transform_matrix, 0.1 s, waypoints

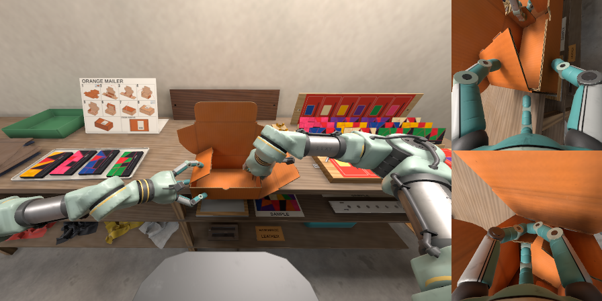R 520 -110 43, 49 1 -87, -76 49 -43, 0, tips 0 -5 145, 5 3 145, -9 3 146. L 450 100 63, 59 -67 -45, -81 -48 -34, 92, tips 0 54 147, 47 -29 147, -46 -26 146. Base. Head 0 37. Camera 111 1 453, 79 0 -61, 0 -100 0
right matrix: -0.421 -0.760 0.494 0.520 -0.872 0.489 0.009 -0.110 -0.248 -0.427 -0.869 0.043; gripper: 0.000; thumb: 0.000 -0.005 0.145; index: 0.005 0.003 0.145; middle: -0.009 0.003 0.146
left matrix: -0.009 -0.810 0.587 0.450 -0.561 -0.482 -0.673 0.100 0.828 -0.335 -0.450 0.063; gripper: 0.092; thumb: 0.000 0.054 0.147; index: 0.047 -0.029 0.147; middle: -0.046 -0.026 0.146
base: 0.000 0.000 0.000
head: 0.000 0.650

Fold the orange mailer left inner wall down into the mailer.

right matrix: -0.421 -0.766 0.486 0.520 -0.874 0.485 0.008 -0.109 -0.242 -0.421 -0.874 0.042; gripper: 0.044; thumb: 0.000 0.023 0.122; index: -0.030 -0.017 0.109; middle: 0.030 -0.017 0.107
left matrix: 0.002 -0.808 0.590 0.452 -0.585 -0.479 -0.654 0.098 0.811 -0.344 -0.473 0.059; gripper: 0.090; thumb: 0.000 0.053 0.146; index: 0.047 -0.026 0.147; middle: -0.045 -0.026 0.147
head: -0.015 0.649
